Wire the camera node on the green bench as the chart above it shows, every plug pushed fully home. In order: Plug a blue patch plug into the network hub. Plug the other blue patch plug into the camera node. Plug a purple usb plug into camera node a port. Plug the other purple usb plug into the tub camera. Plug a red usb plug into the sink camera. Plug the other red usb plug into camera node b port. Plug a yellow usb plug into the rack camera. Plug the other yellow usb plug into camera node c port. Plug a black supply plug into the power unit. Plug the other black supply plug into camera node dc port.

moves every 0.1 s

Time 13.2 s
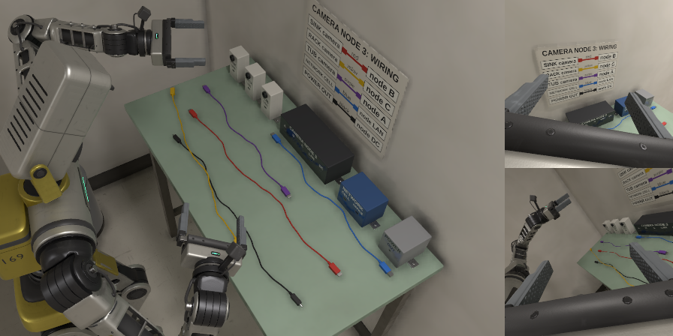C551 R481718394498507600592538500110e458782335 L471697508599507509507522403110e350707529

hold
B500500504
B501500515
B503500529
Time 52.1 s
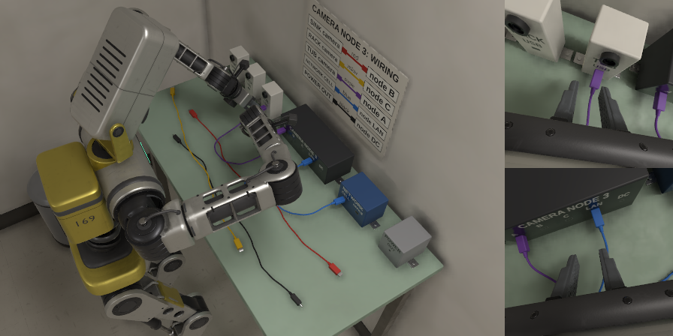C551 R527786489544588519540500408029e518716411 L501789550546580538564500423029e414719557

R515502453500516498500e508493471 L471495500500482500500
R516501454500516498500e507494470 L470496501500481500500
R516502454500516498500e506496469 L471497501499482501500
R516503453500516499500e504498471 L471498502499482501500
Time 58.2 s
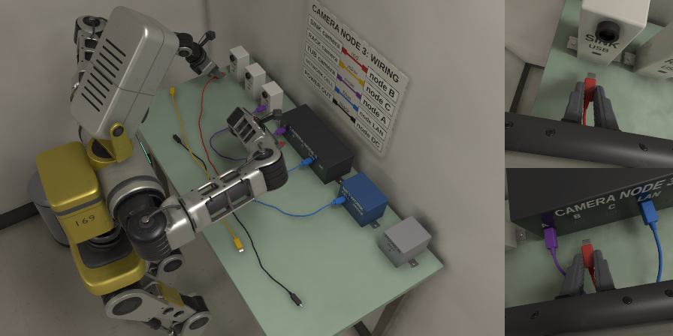C551 R522795509552580529550500413015e510724428 L472795593548582530553500415014e381725557

R502503504 L502500502501504499500
hold
L500500500
hold
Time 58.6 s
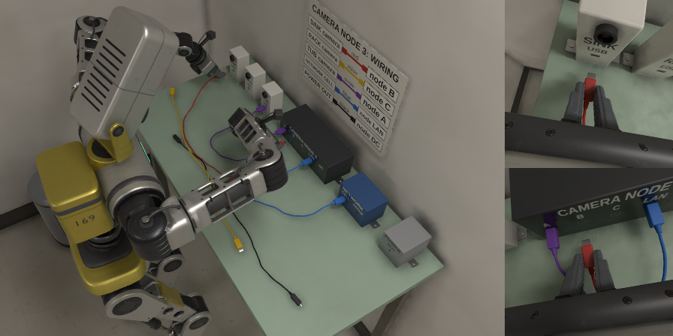C551 R522795510551580531551500414015e510725428 L473795593550582530551500414014e381726557

hold
hold
L500501499
L499501499499500501500
hold
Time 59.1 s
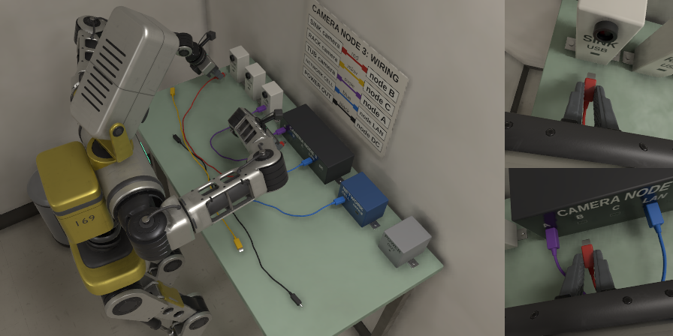C551 R522795510551580530551500414015e510725428 L472796593549582529551500414014e381726557

L500499500500500500500
hold
L500500500
R503500502 L504501502
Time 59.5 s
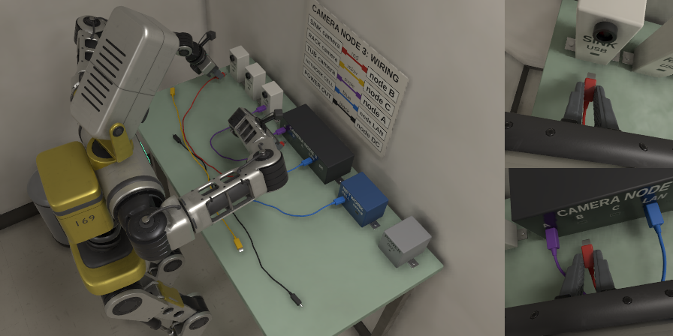C551 R522795510551580530551500414015e510725428 L473796593549582529551500414014e381726557

R509501505 L510501506
R512501507500499500500 L513500508501500499500
R511500506 L511500507
R508499505 L508500505
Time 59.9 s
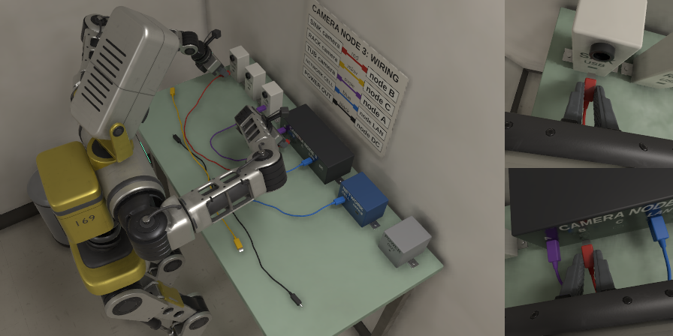C551 R527796512551580531552500414015e510726428 L478796596550582530551500414014e386725558

R506500504 L507500504
R505501503 L506500504
R506500503501500499500 L506500503
R506500504 L506500504
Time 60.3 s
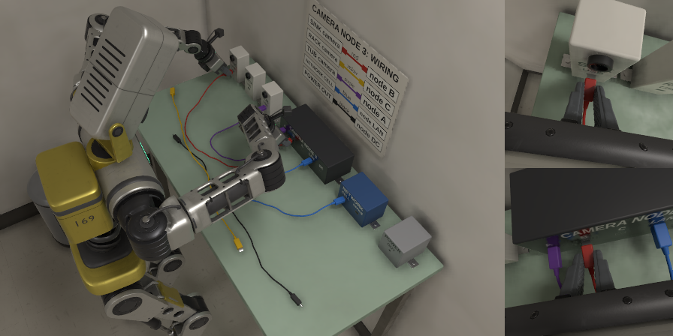C551 R529796514551580531552500414015e509727429 L479796597549582530551500414014e389725559

R508500504 L508500505
R510500505 L510501506501500499500
R512500507501500498500 L512501506501500498500
R512500507 L512501506
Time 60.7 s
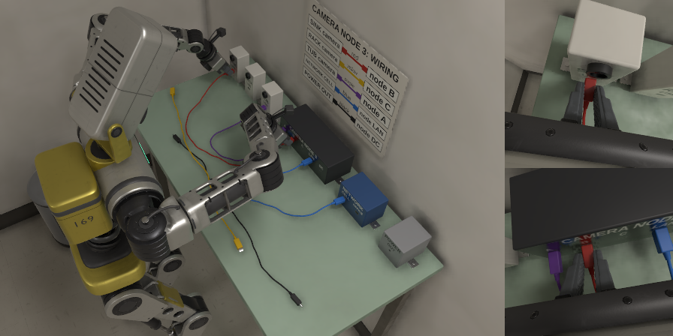C551 R530796514551580531551500414015e508728430 L481796598549582530551500414014e391725559

L510500505501500498500
R509500505
hold
hold
R506500503 L506500503
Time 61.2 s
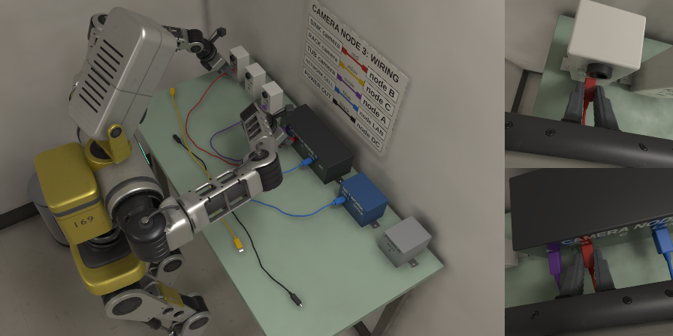C551 R530796514551580531551500414015e508728430 L481796598549582530551500414014e392725559

R503500501502500498515 L502500500501500498515
L502500500501500498500
hold
R499500500
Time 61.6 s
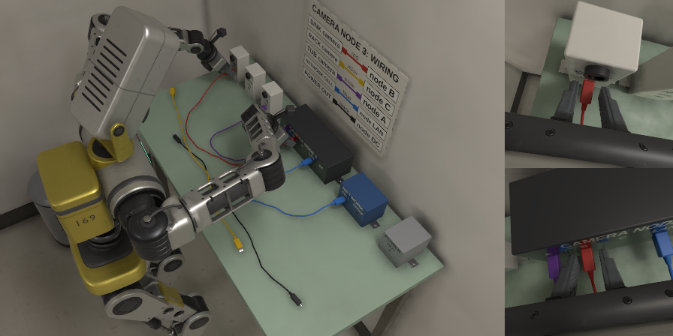C551 R531796515553579532551500414030e509728430 L482796598550581530551500414029e391725559

R498499500 L498499500
R498495499 L497496499
R498491498 L498492499
R497491496 L498492499
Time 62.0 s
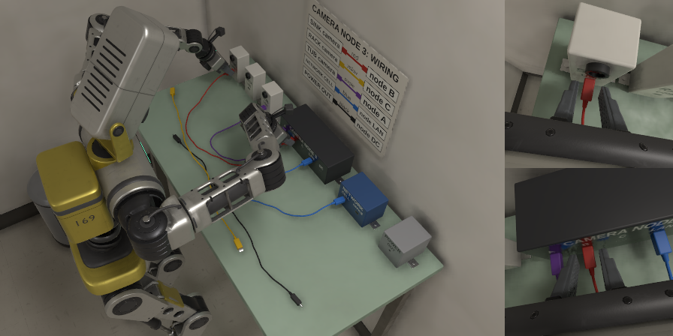C551 R530794514553579532551500414030e509726429 L481794598550581531551500414029e389725559

R496493493500501500500 L497495499500499500500
R494492486499506501500e502489497 L495495498500496500500
R491491479499512501500 L492493496500493500500
R490491472499516501500 L489492496500490500500
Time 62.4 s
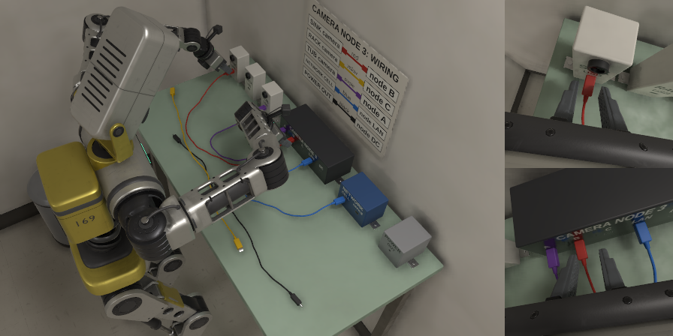C551 R527790508555579526543500410030e510722427 L478791597549581533556500417029e386725558

R491492467500518501500 L488492497500488500500
R492495464500518501500 L487493497500488500500
R493497464499518502500 L486494497499489500500
R494498464499519502500 L485495497499489500500
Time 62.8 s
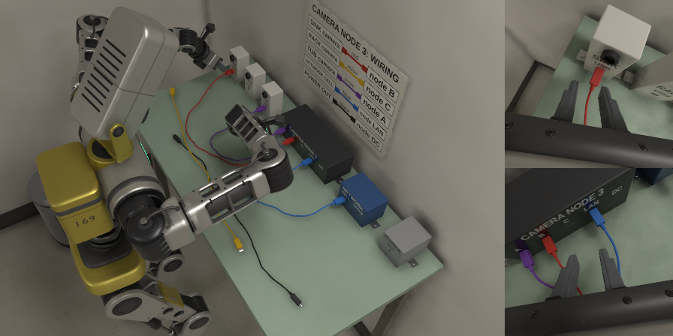C551 R524787493558580511518501402030e513719423 L473788596542581541570500428029e381725557

R494498463499519501500 L485497497500488501500
R494499463499519501500 L485498497500488501500
R496500463500519502500 L484499498500488500500
R496501463500519502500e506497486 L484500499500488500500
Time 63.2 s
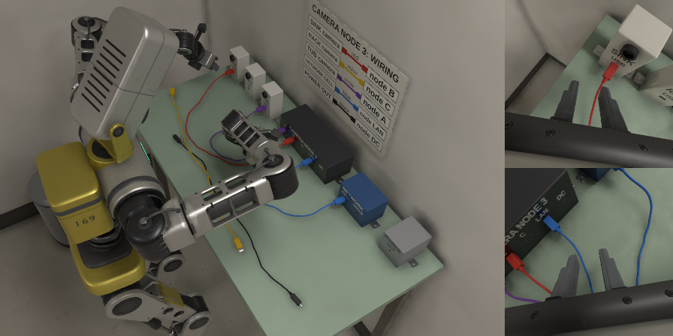C551 R522787477558582494489501401030e516718417 L466787594534581548582500442029e378726557

R495501463500519502500 L484500498500488500500
R495501463500519501500 L484501498500488500500
R496503463500519501500 L484502499499489500500
R496504463500518501500 L485504499499489501500
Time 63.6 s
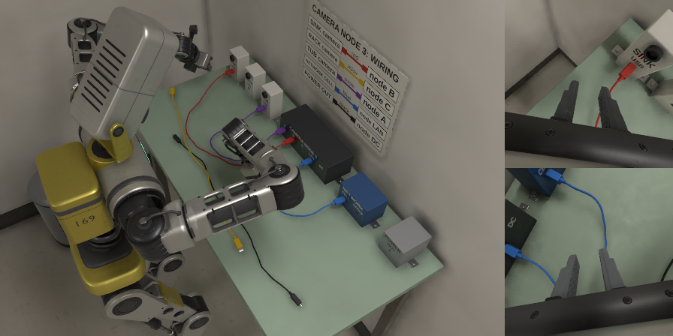C551 R520787461552583479461501408030e518718410 L459787594525581553591500458029e375726556

R496504464500518502500 L486506499500488501500
R497505467500518502500 L488507500500488500500
R498507470500518501500 L490508500500488500500
R499508475500518501500 L493509501500489500500
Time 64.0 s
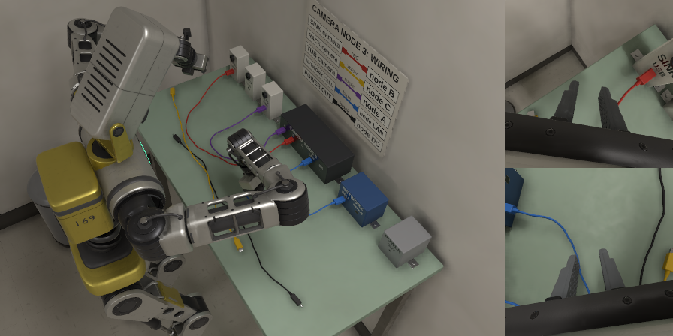C551 R518790446543584467438501422030e521720401 L453790593514581556597500475029e376727556

R500508482500517501500 L496508501500490500500
R500507489500513501500 L498505500500492500500e510496502
R500505494500508500500 L500504500500495500500
hold
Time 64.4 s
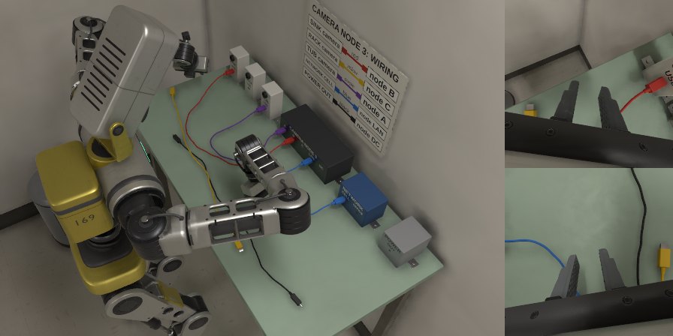C551 R518792440535584460424500435030e522723398 L452792594508581558599500487029e379726557

hold
R500500500
hold
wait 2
B495500500
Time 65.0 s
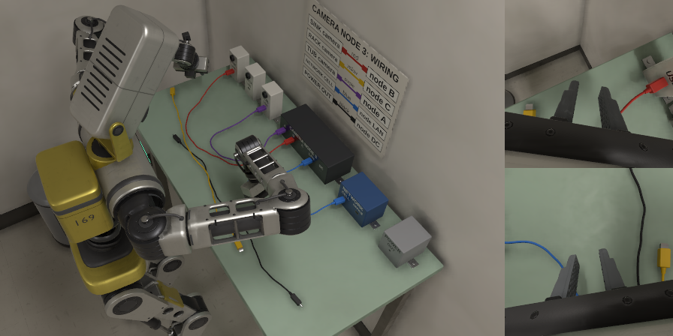C551 R518793440535584459423500436030e522723398 L452793594508581558599500487029e379726557

B483500500
L498499499500499500500 B468500501
B456500501
B450500501
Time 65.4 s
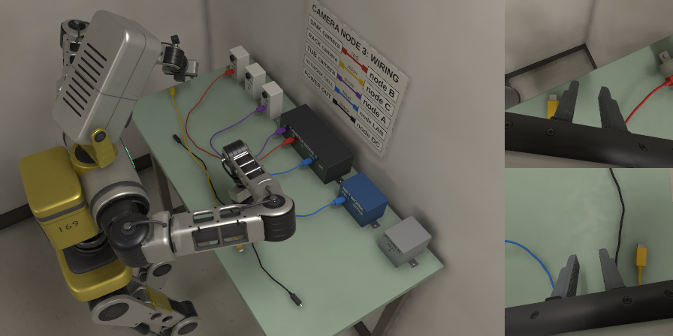C551 R510793436535584459423500436030e511723393 L443793589507581558599500489029e368726551

B451500500
B459500500
B474500500
L502501501 B490500500
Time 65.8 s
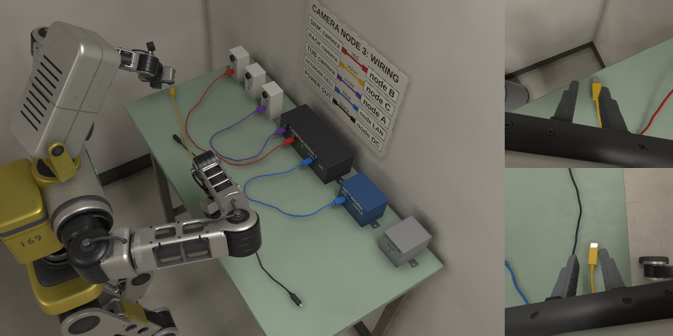C551 R492793426535584459424501436030e495723384 L425793580507581558599500489029e352726543

hold
hold
hold
hold
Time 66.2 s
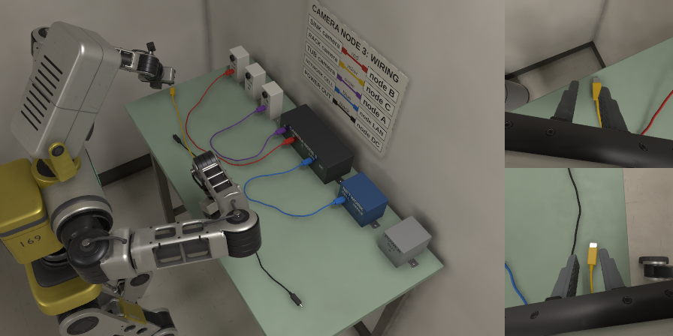C551 R491793426535584459424500436030e495723384 L425793580507581558599500488029e353726543

hold
R500501500
R500506499500503500500 L503502500500499500500
R501513499500506500500 L507506501500498500500
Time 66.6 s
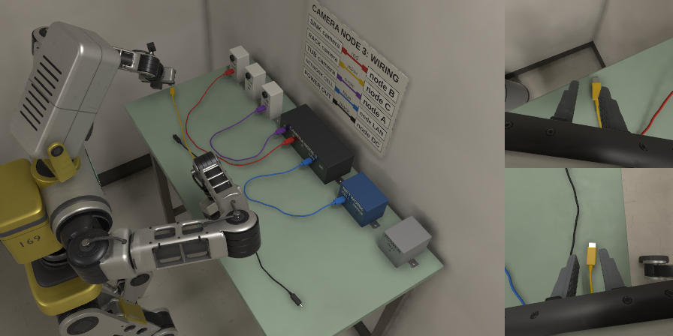C551 R491795426534584458422500438030e495723385 L425794580506581558599500490029e353726543

R501520499500507501500 L511513501500496500500
R501524498500507501500 L513518502500495500500
R501520498500505500500 L510520501
R501512499 L505518501500498500500
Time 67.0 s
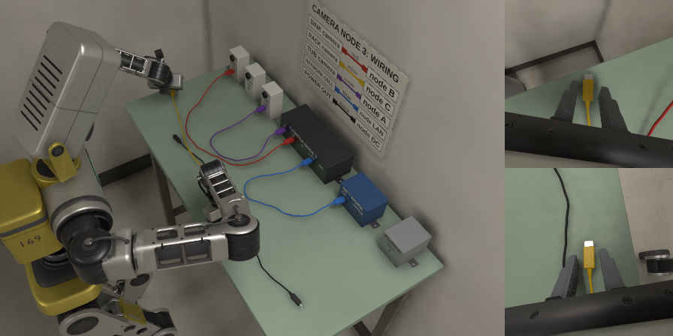C551 R492803425529584455417500445030e495729386 L430800581503581558600500494029e362726545

R500505500 L502513500
L501508500
hold
hold
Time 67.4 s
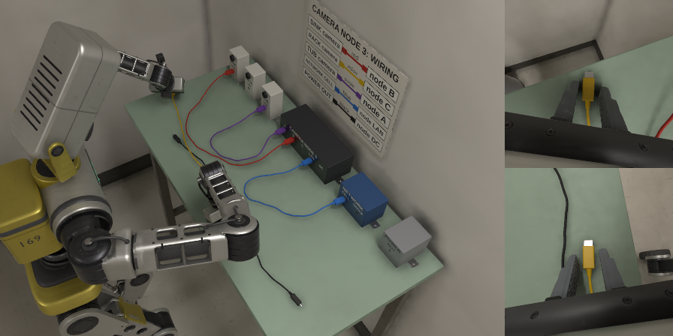C551 R492804425529584455417500445030e495730386 L430804581502581558600500496029e364727545

R500500500500500500470 L500500500500500500470
hold
hold
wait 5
L501499501
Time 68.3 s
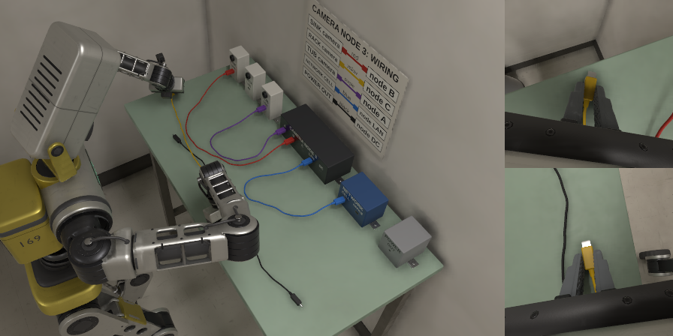C551 R492804425529584455417500445014e495730386 L430804581502581558600500496015e365727545

hold
hold
hold
R498478503 L500478496
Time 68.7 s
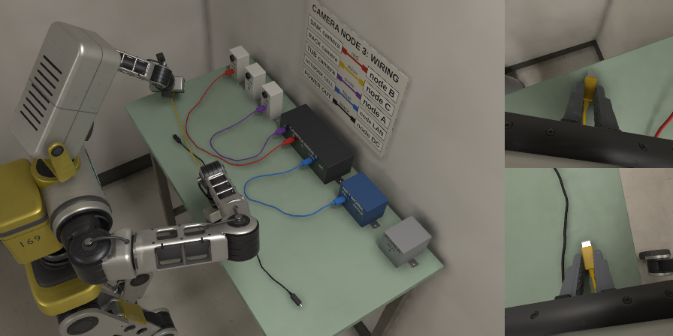C551 R492804425529584455417500445014e495730386 L430804581502581558600500496015e365727545

R496459506e500472500 L500459493e492494499
R497469504e499476501 L499469494e490493500
R499490501500500500500 L499490498e497495499
hold
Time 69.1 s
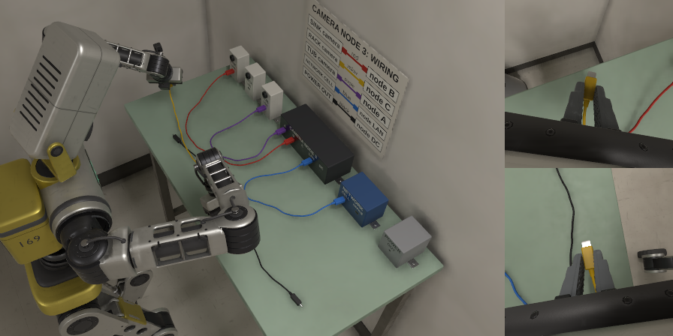C551 R491793427529585456417500445014e494722386 L430793579503581558600500496015e361724545

hold
hold
B502500500
B510500500
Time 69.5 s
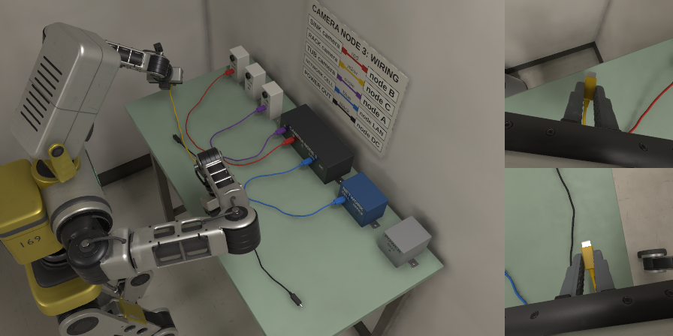C551 R491793427530585456417500445014e495722386 L431793579502581558600500496015e361724545

B525500500
B538500500
B543500500
B537500500
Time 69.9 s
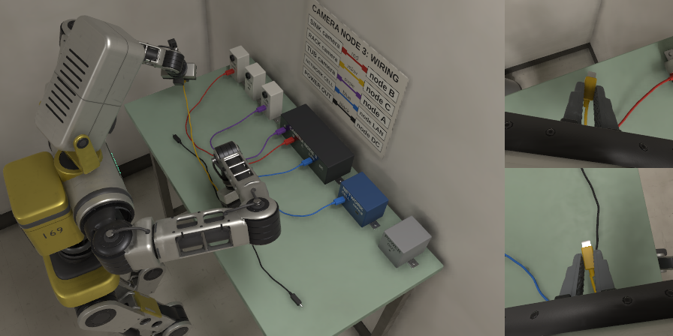C551 R504793434529585456417500445014e507722393 L444793586502582558600500496015e374724551

B522500500
hold
hold
hold
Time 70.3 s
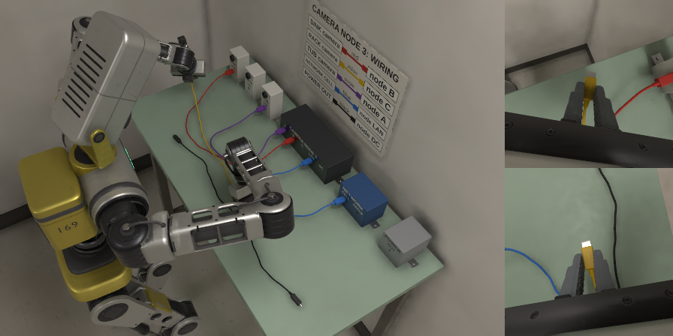C551 R509793436529585456417500445014e513722395 L449793588502581558600500496015e379724554

hold
hold
hold
R500497502 L501498499
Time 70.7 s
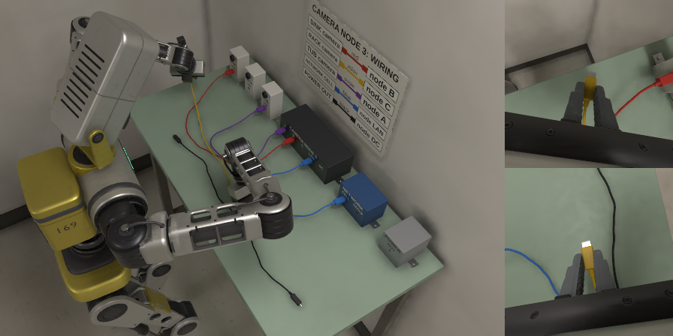C551 R508793436529585456417500445014e512722395 L448793588502581558600500496015e379724554

R501495505500499500500e498490506 L502496499500501500500
R503492511500494500500e496483511 L505492497500504500500
R504490517500489500500 L508490494500507500500
R505491523500486500500 L511491491500509500500
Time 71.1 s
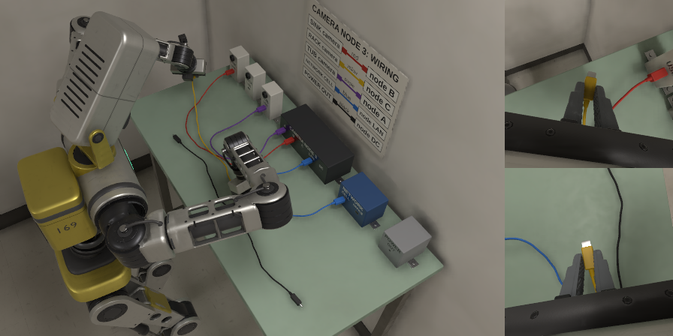C551 R510789441533584458422500438014e511717399 L450790587506581558599500490015e378724554

R506494527500483500500 L514493488500511500500
R506496529500482500500 L515495487500512500500
R506496530501482500500 L516496487500512500500
R506497529501482500500 L516497487500512500500
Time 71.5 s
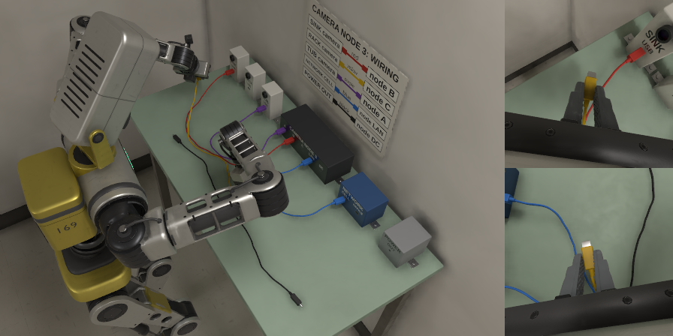C551 R512787453543585468441500419014e509716406 L457787581515581556596500473015e379723554

R505499529500482500500 L516499486500512500500
R505500530500482499500 L516500486500512499500
R506500530501482499500 L516500487500511499500
R507501529501482500500 L517501488500512500500
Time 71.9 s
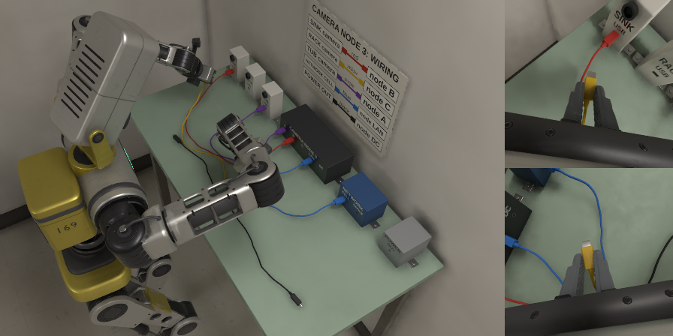C551 R515787466550584481465500406014e506716412 L464787575526581552590500456015e381723554

R507502529500482500500 L517502488500512500500
R508502529500482500500 L517503489500511500500
R508503528501482500500 L518504491500512500500
R510505527501482500500 L519505493499512500500e511495500
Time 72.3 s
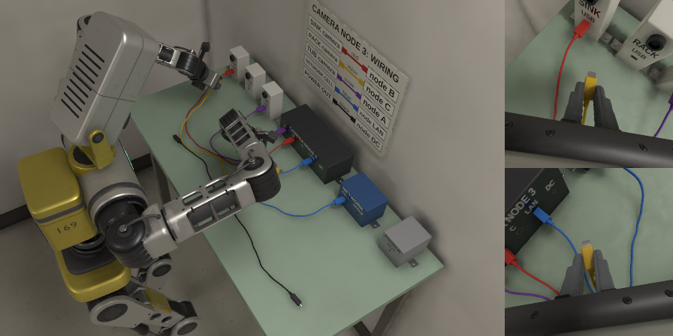C551 R518788478553584494489500401014e505717415 L471788571533581548582500443015e384723554

R511506527500482500500 L518506494499512500500e511497500
R512507526500482500500 L518507496500512500500
R513508525501482500500 L518509498500511499500
R513509523501482500500 L517509499500511499500
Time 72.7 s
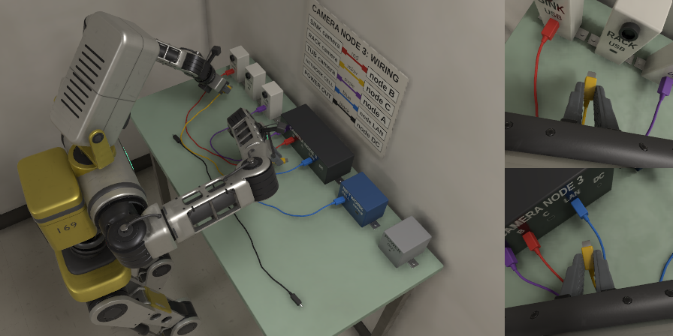C551 R523791491552585510520500402014e504720418 L480791569542581540568500427015e389722554

R512509519500482499500 L515508500500512500500
R510509515500482500500 L512507501500512500500
R509507511501484500500 L509506502500510500500
R507504507501488500500 L506504502500508500500
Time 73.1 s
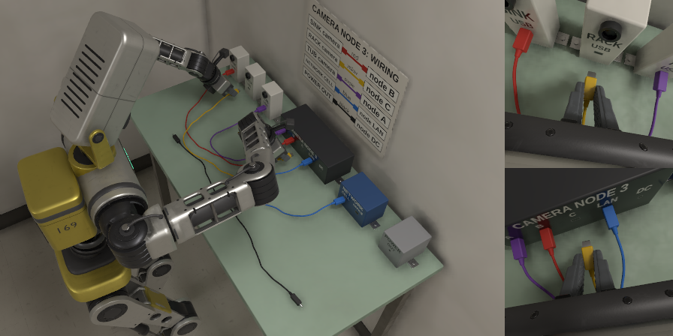C551 R528795498548584524545500411014e505724417 L486795569549581532555500416015e392723554

R504503503500492500500 L503502501500505500500
R502502501 L501501500
hold
hold
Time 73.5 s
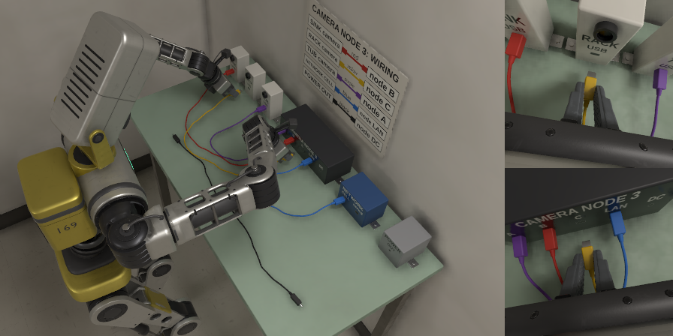C551 R529796499546584527551500414014e505725416 L486795569550581530551500414015e392723554

hold
hold
hold
L499500499
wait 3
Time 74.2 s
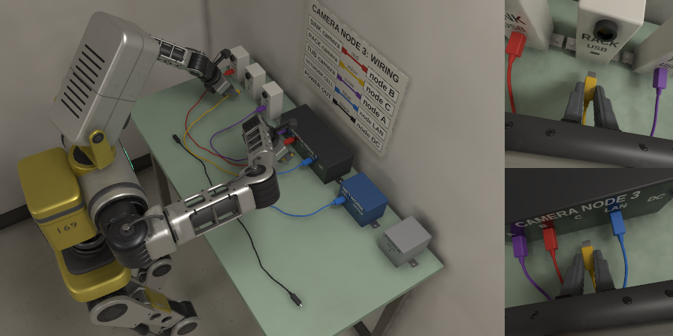C551 R529796499546584527551500414014e505725416 L486795569550581530551500414015e392723554

R506500505 L506501505
R511500509500499500500 L512501509501501500500
R512500508 L513501508
R509500506 L510500505500500499500
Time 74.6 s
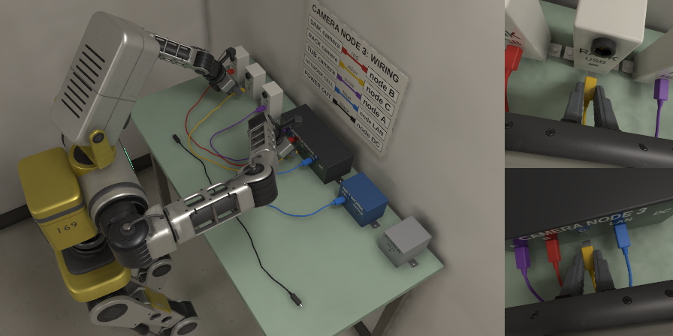C551 R533796502546585527552500414014e504726418 L491796572550581530550500414015e396724554

R507500504 L507499504
R506500503 L505500504
R506500503 L506500503
R506500504501500499500 L506500504
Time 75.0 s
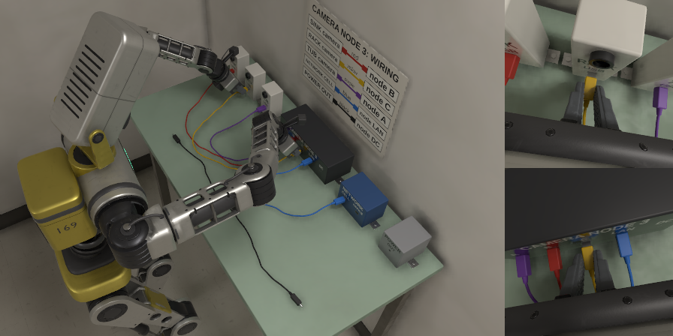C551 R535796503546585527552500414014e503727420 L493796573550581530551500414015e398724554

R507500504 L507499504
R508500505 L508500505501500499500
R511500507501500498500 L511500506502500498500
R512500507 L512500507
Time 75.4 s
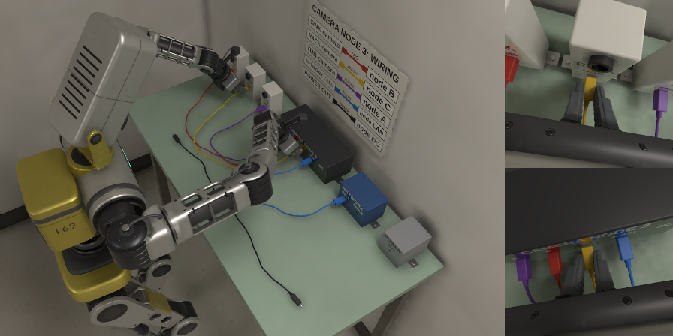C551 R536796504546585527551500414014e502728421 L494796574550581530551500414015e400724553

R511500507 L512499507
hold
hold
R505500503 L504499503
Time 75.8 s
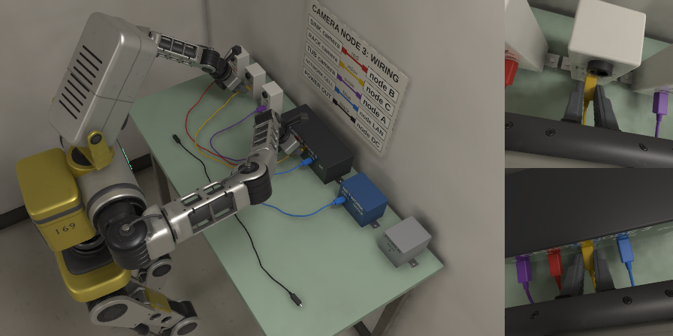C551 R537796504546585527551499414014e502729422 L495796574550581530551501414015e401724553

R502500501502500498515 L501499501501500497515
L501499500
hold
L499500500500500500500
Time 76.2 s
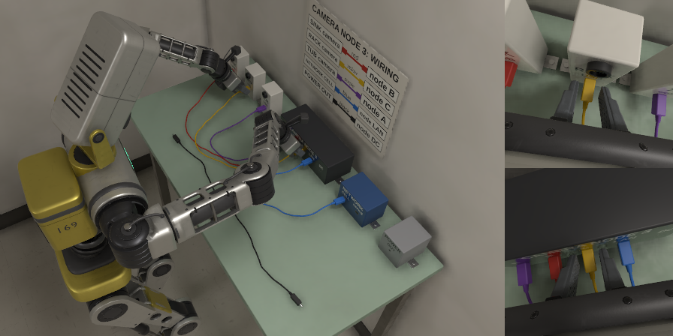C551 R538796504547583528551500414029e503728421 L495796575552580531551500414030e400724554

R499499500 L499499500e500497500
R498495499 L498495500e500495500
R497492498 L497491498
R497491494 L495492497
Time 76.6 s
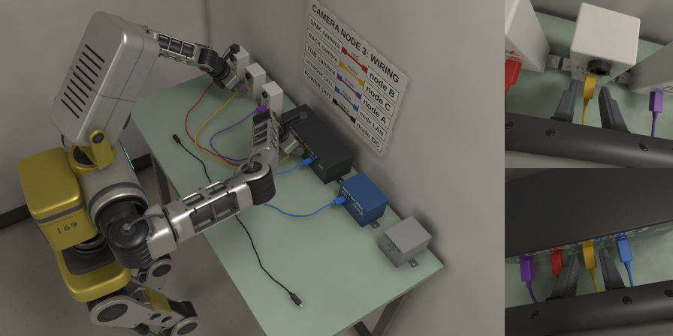C551 R537793504547583528551500414029e503727420 L494793574551580531551500414030e399723554

R496491489500501500500 L494493496500499500500
R494492478500504500500 L489493492500495501500
R492491467500508500500 L484492487500490501500
R492491457500512500500 L480491483500486500500
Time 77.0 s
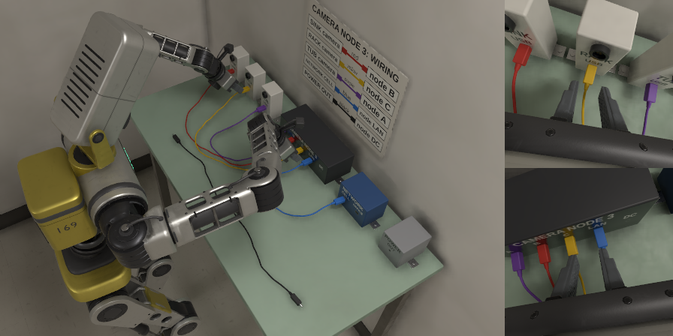C551 R534789492550583524544500410029e507722412 L488790570547580536560500420030e395722554

R494493451500514500500 L476492480499484500500
R495496448499515500500e509487467 L475494479499483500500
R495497447499515500500e507488468 L475496479500483501500
R496497447500515501500e505490469 L475497478500483501500
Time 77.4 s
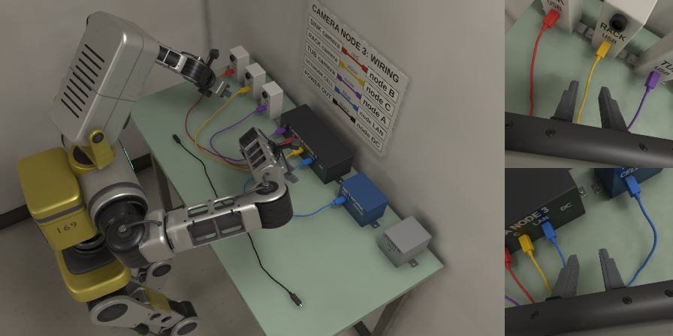C551 R531787470554583513523500403029e511716398 L477787560537581546578500438030e391721554

R497499447500515501497 L475498478499482501497
R497500447499515500500 L475499478499482501500
R498500447499515500500 L475500477499483501500e509497499
R498501446499515500500 L475501477499483501500e508496500
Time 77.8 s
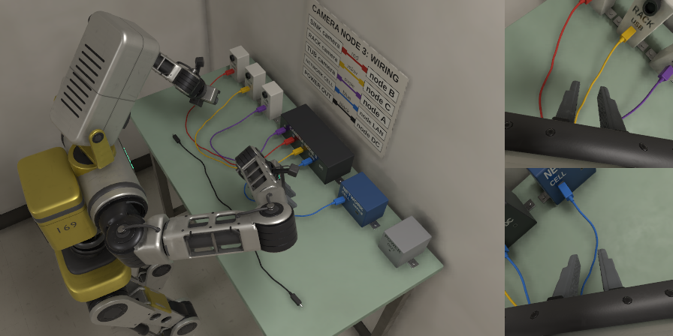C551 R530787449555583503504501400026e513714382 L467787552525581553590500457027e392721554

R498501446499515500500 L475501477499483501500
R498501447499515500500 L475502477499483501500
R499502447499515500500e494500463 L475502477499483501500
R499504447499515500500e492501463 L475503478499483500500
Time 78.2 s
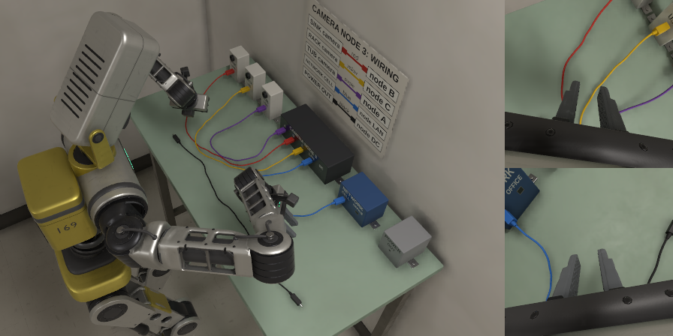C551 R530787426555583490481500402026e511714366 L456787541510582556598500482027e397721554

R498504448500515500500e489504462 L475505478499483500500
R498505448500515500500e487506461 L476507478499482501500
R499507448499515500500 L477508478500482501500
R500510452499515500500e485515465 L478510480500483500500
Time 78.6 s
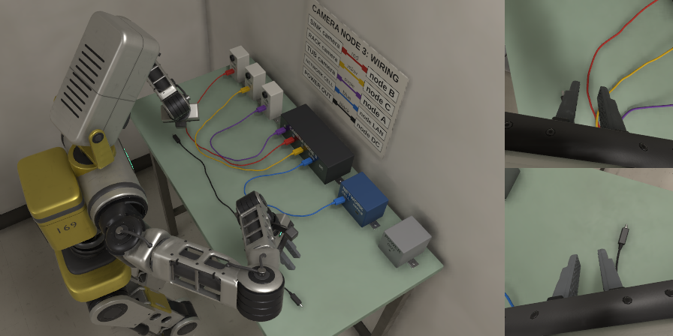C551 R529790400551583476457500410026e505716348 L444790530494583556599500512027e403723553

R500512457500514501500e483518468 L481512483499483500500
R500512466500514500500 L486513487499483500500
R501512475499513500500 L491512491499485500500
R501509484499510500500 L495509495499489500500
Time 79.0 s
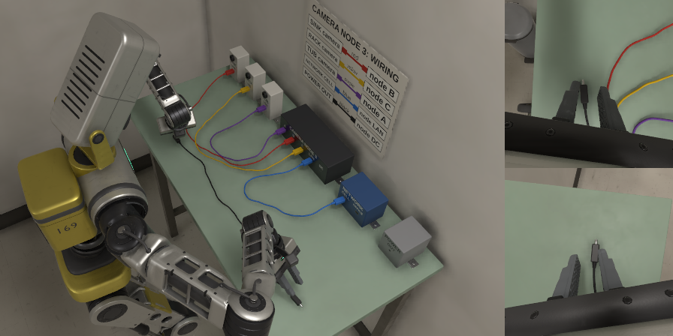C551 R530795386544583466440500420026e500722338 L439795525481583552594500535027e408728552

R501506491500506500500 L497506497499493500500
R500503496500503500500 L499503499500496500500
hold
hold
